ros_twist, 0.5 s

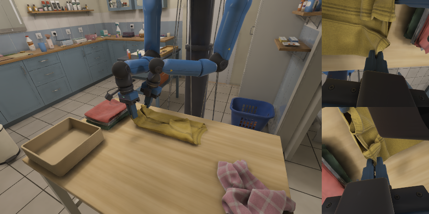R 469 -140 854, 4 16 -99, 22 96 17, 8. L 355 -131 853, 6 -29 -95, 0 -96 29, 5. Base. Camera 951 287 1284, -74 -42 -53, -46 89 -5

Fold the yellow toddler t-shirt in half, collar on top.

right_twist: {linear: {x: 0.002, y: 0.063, z: 0.097}, angular: {x: 0.28, y: -0.10, z: -0.05}}
right_gripper: {position: 0.007}
left_twist: {linear: {x: -0.002, y: 0.060, z: 0.099}, angular: {x: 0.17, y: -0.18, z: 0.05}}
left_gripper: {position: 0.006}
cmd_vel: {linear: {x: 0.000, y: 0.000}, angular: {z: 0.000}}
